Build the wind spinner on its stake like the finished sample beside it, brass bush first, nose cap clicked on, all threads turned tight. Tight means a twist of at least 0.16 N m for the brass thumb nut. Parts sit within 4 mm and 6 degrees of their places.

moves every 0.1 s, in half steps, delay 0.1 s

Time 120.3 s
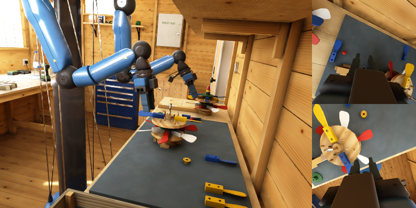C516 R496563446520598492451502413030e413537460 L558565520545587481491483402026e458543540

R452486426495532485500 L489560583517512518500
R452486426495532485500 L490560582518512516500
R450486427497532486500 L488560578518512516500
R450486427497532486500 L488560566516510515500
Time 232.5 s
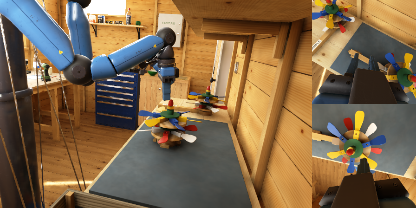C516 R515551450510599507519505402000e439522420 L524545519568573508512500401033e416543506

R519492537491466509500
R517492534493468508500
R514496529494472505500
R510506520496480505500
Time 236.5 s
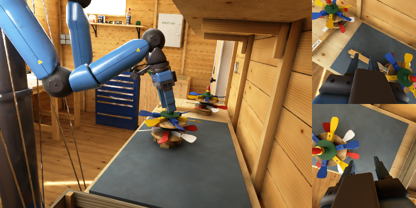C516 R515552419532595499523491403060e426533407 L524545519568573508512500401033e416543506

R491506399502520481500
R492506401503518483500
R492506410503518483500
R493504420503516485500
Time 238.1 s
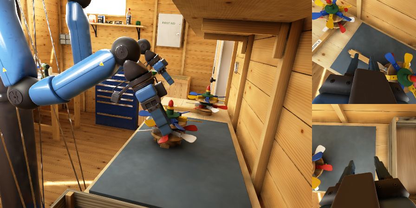C516 R511554382553585493497493400060e409540397 L524545519568573508512500401033e416543506

hold
hold
hold
hold
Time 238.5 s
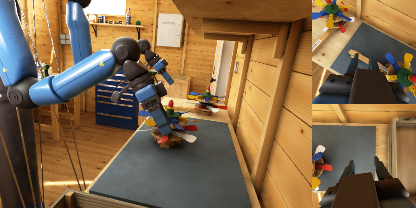C516 R512554382553585493497493400060e409540397 L524545519568573508512500401033e416543506

done
